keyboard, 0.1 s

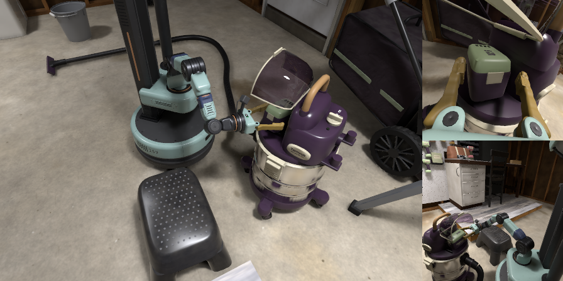R 214 592 672, 95 7 31, 31 1 -95, 96. Camera 1038, 0 73 68, 100 1 0

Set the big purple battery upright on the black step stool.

> d3 w1 q3 x4
